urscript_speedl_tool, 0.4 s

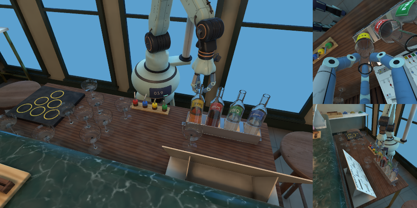R 187 477 669, 0 100 -2, 16 -2 -99, 23, tips 0 -19 146, 17 10 147, -17 10 147. Base. Camera 714, -1 64 76, 100 1 0

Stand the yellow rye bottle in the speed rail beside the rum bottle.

speedl(in_tool([0.000, 0.000, 0.000, 0.00, 0.00, 0.00]), a=5)
rq_move(172)
set_thumb([0.000, -0.025, 0.001])
set_index([0.022, 0.014, 0.001])
set_middle([-0.026, 0.014, 0.001])
set_base([0.000, 0.000, 0.000])
